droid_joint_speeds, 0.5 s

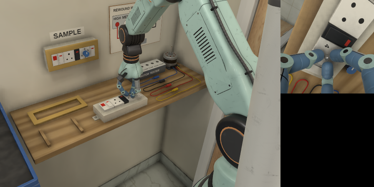R joints 22 33 97 4 43 -10, 469 -200 907, 0 0 -100, 97 -26 0, 11, tips 0 -14 145, 11 7 145, -11 7 145. Torso joints 278. Base. Camera -56 456 1470, 49 -67 -56, -79 -61 5

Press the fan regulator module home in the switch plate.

[-0.08, -0.08, -0.07, -0.02, 0.14, 0.28, 0.11, 0.000, -0.113, -0.010, 0.104, 0.059, -0.015, -0.103, 0.060, -0.015, 0.000, 0.000, 0.000, 0.000]
